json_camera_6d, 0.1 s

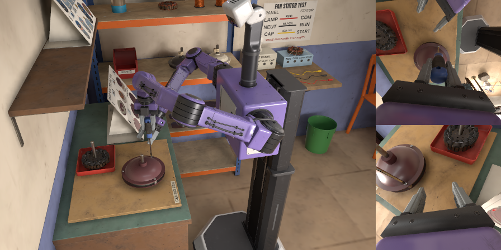R -208 67 1548, -47 88 -4, -74 -36 57, 66. L -170 5 1385, 1 85 53, 100 4 -8, 33. Base. Camera 988, -1 -84 -55
{"right": {"position": [-0.208, 0.067, 1.548], "rotation": [-0.490, -0.298, -0.819, -0.737, -0.360, 0.572], "gripper": 0.066}, "left": {"position": [-0.170, 0.005, 1.385], "rotation": [0.090, -0.531, 0.843, 0.996, 0.036, -0.084], "gripper": 0.033}, "base": [0.000, 0.000, 0.000]}

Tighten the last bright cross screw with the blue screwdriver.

{"right": {"position": [-0.208, 0.067, 1.548], "rotation": [-0.490, -0.298, -0.819, -0.737, -0.360, 0.572], "gripper": 0.066}, "left": {"position": [-0.169, 0.005, 1.386], "rotation": [-0.512, -0.450, 0.732, 0.859, -0.293, 0.421], "gripper": 0.000}, "base": [0.000, 0.000, 0.000]}
